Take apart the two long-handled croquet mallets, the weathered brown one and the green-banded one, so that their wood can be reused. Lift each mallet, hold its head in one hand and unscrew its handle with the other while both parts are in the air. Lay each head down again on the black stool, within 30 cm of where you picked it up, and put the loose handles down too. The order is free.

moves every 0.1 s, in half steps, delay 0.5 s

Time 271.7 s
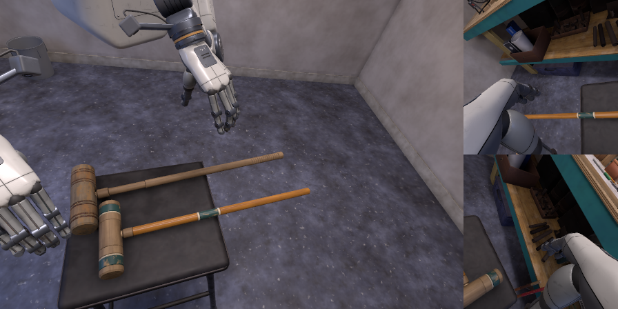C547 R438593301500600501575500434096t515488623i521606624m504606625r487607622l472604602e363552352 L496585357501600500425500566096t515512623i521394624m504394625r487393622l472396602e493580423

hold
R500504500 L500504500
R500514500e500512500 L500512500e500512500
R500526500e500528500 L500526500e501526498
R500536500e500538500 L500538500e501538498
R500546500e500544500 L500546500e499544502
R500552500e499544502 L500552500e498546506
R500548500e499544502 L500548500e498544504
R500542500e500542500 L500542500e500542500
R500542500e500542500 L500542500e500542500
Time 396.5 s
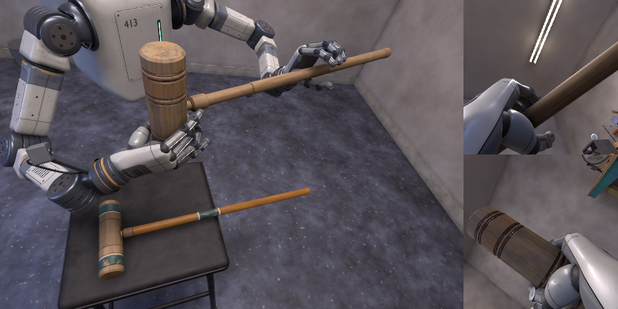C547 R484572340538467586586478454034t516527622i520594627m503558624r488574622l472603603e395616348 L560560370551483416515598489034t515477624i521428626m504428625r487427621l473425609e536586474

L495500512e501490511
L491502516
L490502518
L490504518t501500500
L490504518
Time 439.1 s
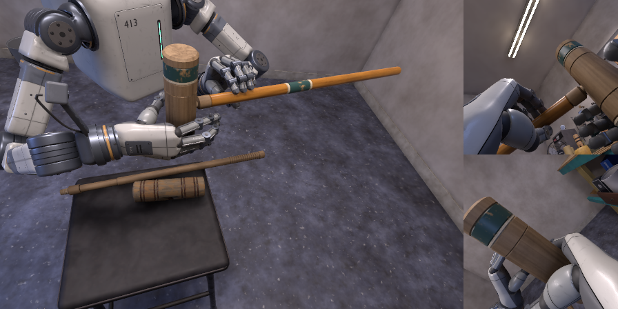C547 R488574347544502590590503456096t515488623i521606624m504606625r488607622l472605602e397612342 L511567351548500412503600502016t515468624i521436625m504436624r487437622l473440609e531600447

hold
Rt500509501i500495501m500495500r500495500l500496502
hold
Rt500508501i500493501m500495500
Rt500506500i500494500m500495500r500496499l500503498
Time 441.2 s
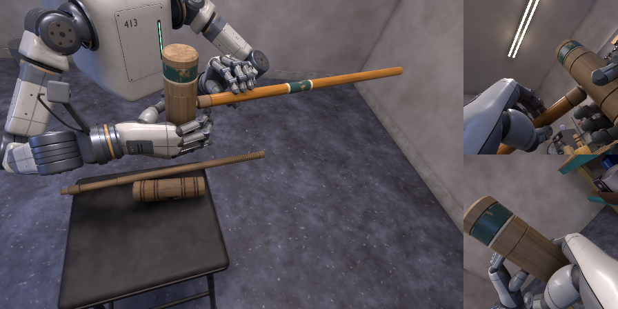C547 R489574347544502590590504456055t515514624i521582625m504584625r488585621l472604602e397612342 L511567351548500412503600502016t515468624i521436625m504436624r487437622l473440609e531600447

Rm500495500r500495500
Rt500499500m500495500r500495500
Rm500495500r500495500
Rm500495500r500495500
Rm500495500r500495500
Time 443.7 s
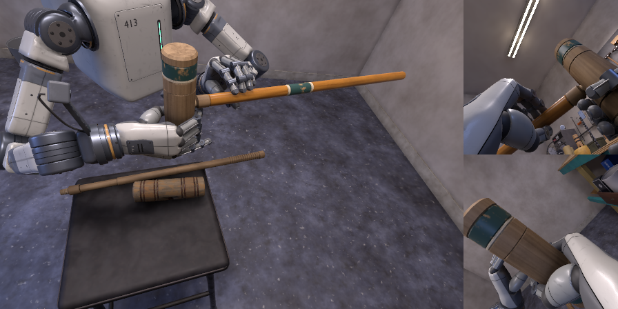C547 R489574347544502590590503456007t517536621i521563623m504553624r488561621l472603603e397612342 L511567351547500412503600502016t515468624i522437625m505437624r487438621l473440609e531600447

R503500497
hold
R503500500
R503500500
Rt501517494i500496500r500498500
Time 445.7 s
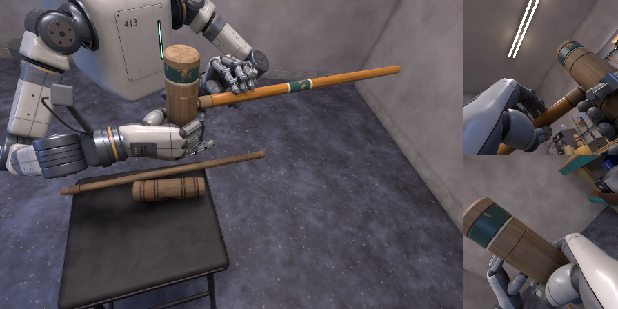C547 R490574346544500590590502456007t516536621i521563623m504551623r488559620l472603603e399612342 L511567351548500412503600501016t515468624i521437625m504437624r487437621l473440609e531600447

Rt500516494i500495499m501497499
R502496504501498496500
Lt502471488i499516494
hold
L496504499t501479493i499511496m500505498r501503499
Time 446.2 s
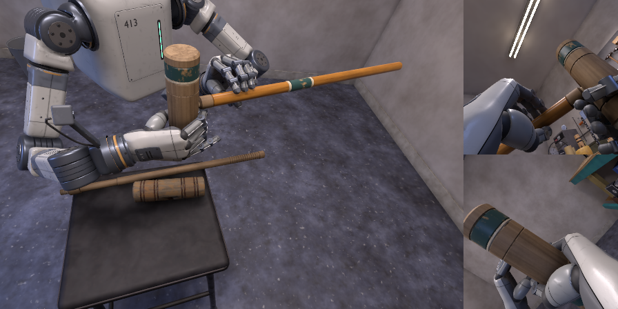C547 R491573347543486589589493455005t517536621i521563623m504549622r488557620l472603603e402618349 L511567351548499412503600501016t514468624i521437625m504436624r487437621l473440609e531600447

Lt500494498i500503499m500501499r500501500
Lt500501500i500499500m500499500r500499500l500499500
Lt500503500i501497500m500496500r500496500l500496500
Lt501505500i500494500m500494501r500495500l500493500
Lt502517499i500484500m500485501r500488500l499486501
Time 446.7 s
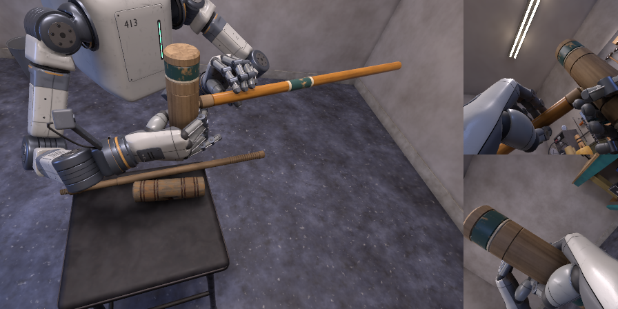C547 R491573347543483589589491455004t517537620i520563623m505549622r488557620l472603603e403619350 L511566351548499412503600501016t514468624i521437625m504436624r487437621l473440609e531600447

Lt502519499i500487500m500488501r500489500l500488501
Lt501511500i500492500r500489500l500487500
R500498500t499514495m500497499 Lt500502500l500492499
hold
Lt500498500
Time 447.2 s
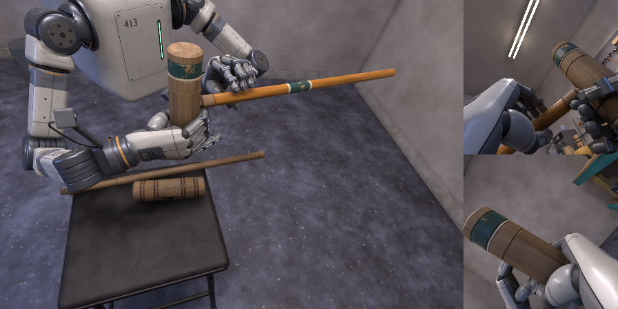C547 R492573347543484589589491456004t517537620i520563623m505549622r488557620l472603603e403619350 L511567351548500412503600501027t514474624i521432625m504431625r487433621l473434609e531600447

Ll500499500
L499500501
L498500506
L494500513
L493500523497502497500
L495502530495504493500
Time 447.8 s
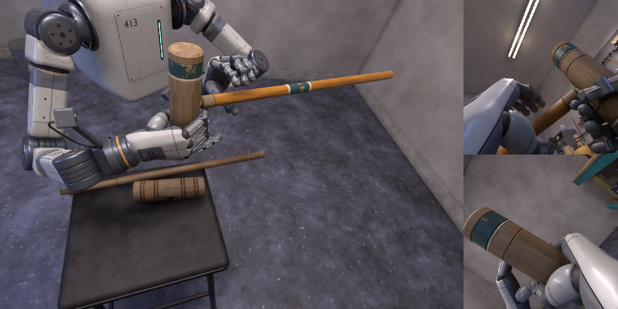C547 R492573347542484589589491456004t516537620i520563623m505549623r488557620l472603603e403619350 L511567351548500412503600502050t515486624i521421625m504421625r487420622l472419609e531600447

L503504532491508486500
Rm500497499l500501499 L512506532488512481500
L519506527487516475500
Rl501500500 L523506526486516474500
L524506524486516474500
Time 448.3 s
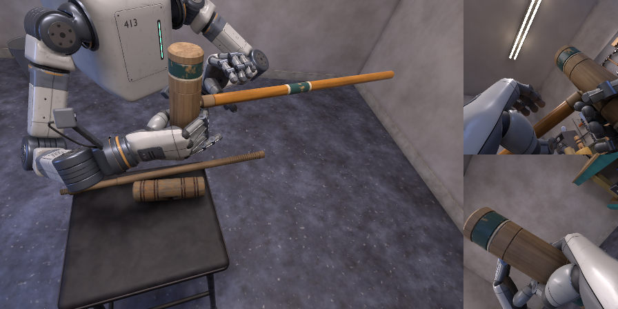C547 R492573347542484589589491456004t516537620i520563623m505549623r488557620l472603603e403619350 L510567354547498412505600500050t515486624i521421625m504421625r487420622l472418609e531601449

L525506523486518474500
L524506521484516475500
L520506520486514480500
L515504516491512484500
L509502511495508490500
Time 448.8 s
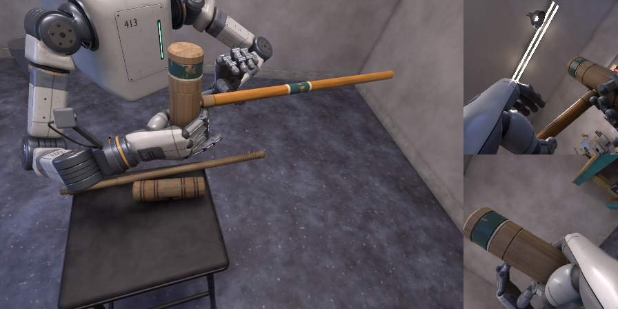C547 R492573347542484589589491456005t516537620i520563623m505549623r488557620l472604602e403619350 L513568362533479408524596487050t515486624i521421625m504421625r487420622l472418609e535595462

hold
L501500501499500499500
Rt499514496r500499500l499501500 L500500500
hold
Lt501499500i500499500
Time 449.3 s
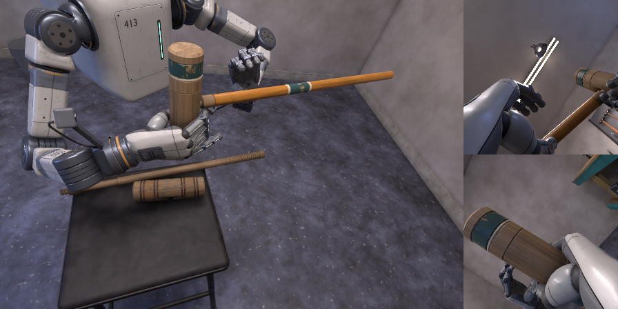C547 R492573347542484589589491456005t516537620i520563623m505549623r488557620l472603603e403619350 L518569367515465408540588473050t515486624i521421625m504421625r487420622l472418609e537589467

Rt499515495r500499500l500499500 Lt518496501i500489500m500494501r500499500
Lt543470493i502468494m500474502r500486501l499496499
Lt552448477i504450482m500451495r498463495l494483495
Rl499500500 Lt535432460i504454477m500437478r496446483l491472488
Lt498435456i503471482m500454476r496456481l490469481
Lt486458469i501489492r498477486
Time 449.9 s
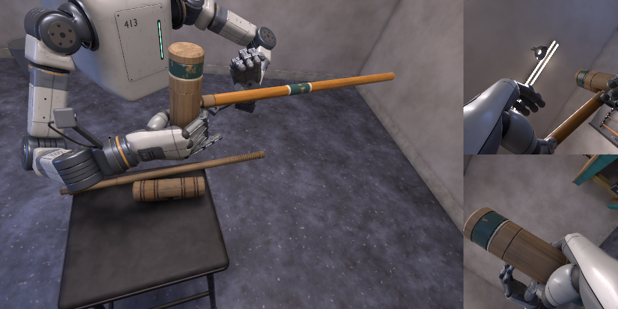C547 R492573347542484589589491456005t516536621i520563623m505549623r488556620l472603603e403619350 L518569368514464408541587472050t515486624i521421625m504421625r487420622l472418609e537589467

Lt488481485i501496496r499495495l497490491
Lt497495496i500507504m500503503r500501500
Lt502502502i498530511m500523514r501511506l501503503
Lt503504504i497548507m501548515r503534511l503519510
Lt502504504i498546497m501554503r503549504l505537508
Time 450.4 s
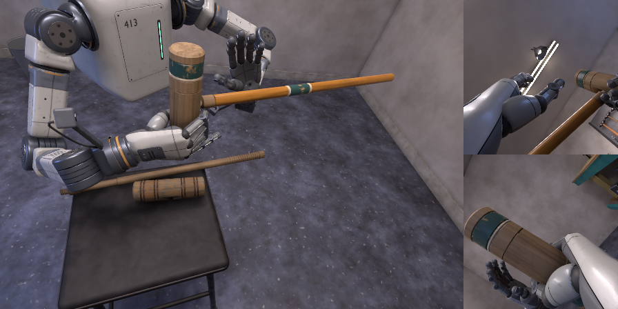C547 R492573347542484589589491456005t516536621i520563623m505549623r488555620l472599605e403619350 L518569368515464408541587472042t572417589i526364604m504355610r484367609l464391598e537589467

Rl501503499 Lt503503502i499527494m500539495r502542497l505539500
Lm500518495r501526491l504530493
Rt498515495i501496500m500498500r500499500l500504498 Lt502502501i500504498m500508497
Rl500506496 Lt501502501m500505497l501506496
Ri501495499m500497499r500498499l500501500 L501498499
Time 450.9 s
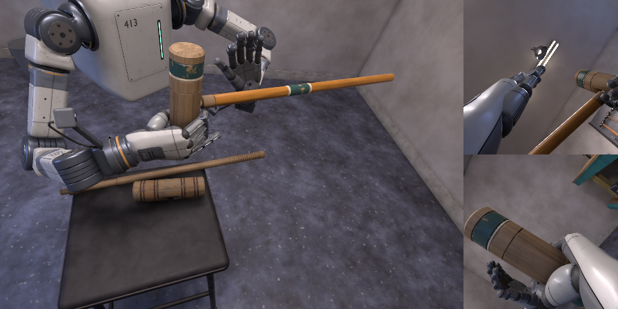C547 R492573347542484589589491456005t516536621i520563623m505549623r488555620l472599605e403619350 L518569368515464408541587472003t561400577i524391613m504374618r484376612l462387594e537589467

L506498487496498502500m500501499
L510498474492498503500
Rl500501500 L512498460490498505500e501512448
L516496452489496503500
Rr500500501 L517494451489496501500
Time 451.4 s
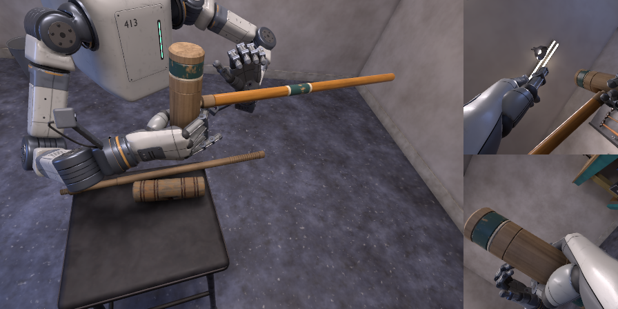C547 R492573347542484589589491456006t516536621i520564624m505550624r488555620l472604602e403619350 L518569368515464408541587472000t564403579i523419605m505415612r487421606l468431592e537589467

Rl500499501 L516492455489498498500
L513498461491498495500
Rr500498499 L514504467493498496500
Rl499501499 L515514474493500496500
L514522481493500496500
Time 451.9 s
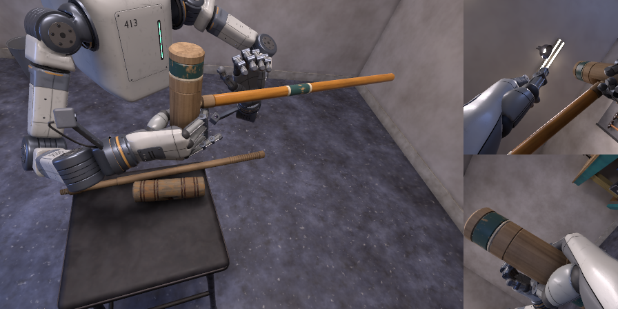C547 R492573347542484589589491456006t516536621i520563623m505549623r488554619l472603603e403619350 L521568360517458411539586467000t564404580i523420605m505416611r487421606l468431591e537591456

L512522487
L508518491499498499500
Ri502495499m500496498l501483507 L504510496
L501504499i500503499
hold
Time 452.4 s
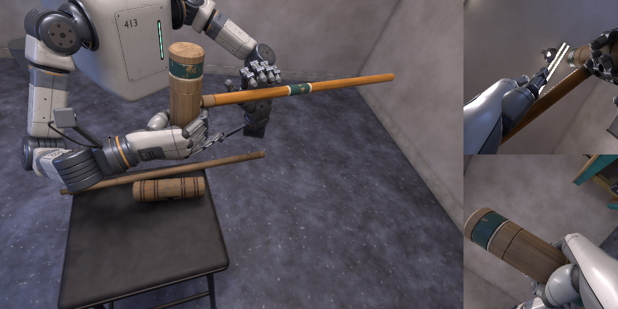C547 R492572347542484589589491456006t516536621i520563623m505549623r488554620l472602604e403619349 L525568350517449416542581459000t564404580i523420605m505416611r487421606l468431591e535594443

Rm500498499l500497501
Rt498515494m500497499r500501501l500501500 Lm500514492r501514492l501511493
Li500501500
Lm500514492r501513492l501510493
Rt497514495m500498499r500502501l500501500 Lm500512490r501511490l500499501
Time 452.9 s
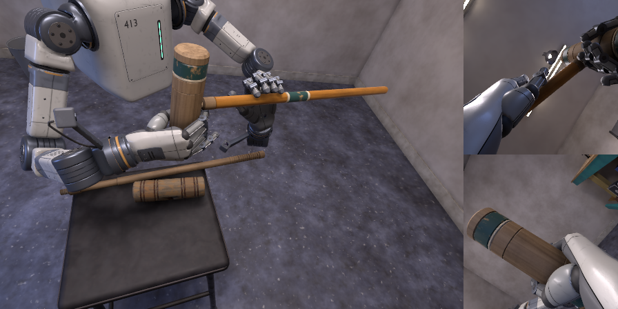C547 R492573347543485589589492456005t516536621i519564623m504548623r488553619l472590608e403619349 L527572347517447417543580458000t564404580i523418605m505416611r487421606l468431591e533595439

Lm500510490r500510490l500497503
Lm500509489r500508489
Rl501501499 Lm500500501r500506489
Lm500498503r500506489
Li500506495m500501499r500501499l500502498
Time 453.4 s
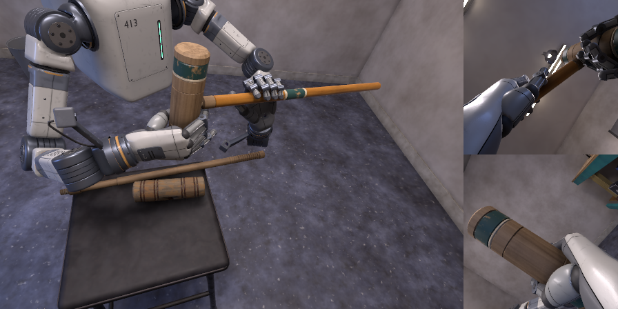C547 R492573347542485589589492456004t516537620i519563623m504548623r488554620l472588609e403619349 L527572347517447417543580458000t564404580i523419605m505430603r488435598l469442584e533595439

Rm500499500l499503499 Li500507495m500501498r500500499
Lt498499500i500506496m500502498r500500499l500503498
Lt496498500i500506497m500502497r500501498l501503498
Ri502497500r500499500l500503499 Li500506497r500501498l501503498
Lt496498499i500506497m500502497r500501498l501503498
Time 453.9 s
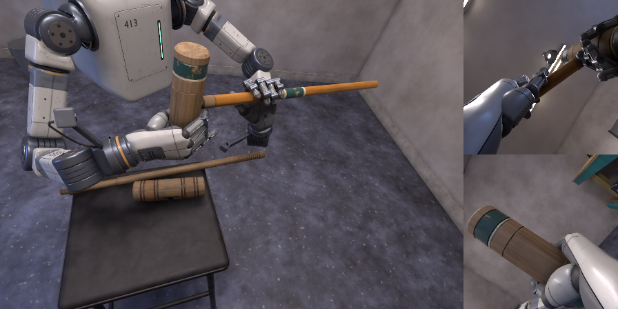C547 R492573347542485589590491456004t516537621i519563623m504548622r488555621l472589609e403619349 L527572347517447417543580458000t564404580i523420605m505439595r488448581l469439587e533595439

Li500506497m500502497r500501498l500502498
Rr500501500 Lt498499499r500501498e494512500
Rt496515495i502496500m501497498r500502500l501498501 Lt497499499m501502497r500501498l500501499e488524505
Lt497499499i499503498r500501498l500501499e485528508
Rr500499500 Lm500502497r500501498e483528507
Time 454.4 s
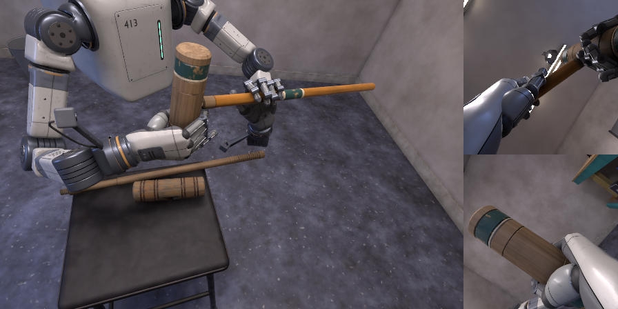C547 R492573347542485589590492456004t516537620i519563623m504548623r488555621l471590609e403619349 L527571347517447417543580458000t561403580i523428600m505442591r488449580l470443584e533595439

Rr500497499l501498501 Lt498500500i500503498r500501498l500501499e486524504
Li500503498m500501497r500501498
Rm500500501r500501500l501500500 Lt499500500m500501497l500501499
L499500501i500503498m500501497r500501498
Lm500501497l500501499
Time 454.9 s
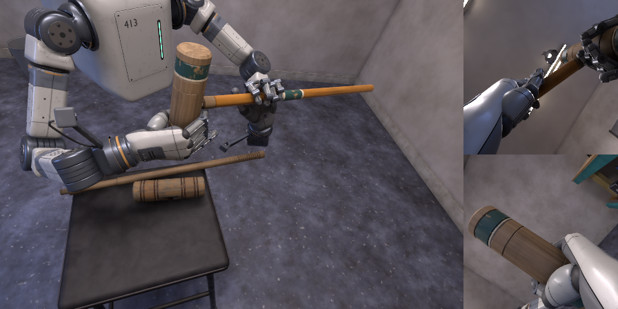C547 R492573347542485589590492456004t516536621i519563623m505547622r488556621l472591609e403619349 L527571347517447417543580458000t556401578i523432598m505444587r488452577l470446581e531599441

Rt498515495m500498499r500499500l500501500 L499500501i500503498m500501497r500501498
L499500501m500501497l500501499
L499498501i500503498m500501497r500501498
Rm500499500r500501500l499501500 Li500503498m500501497
L499498501r500501498l500501499
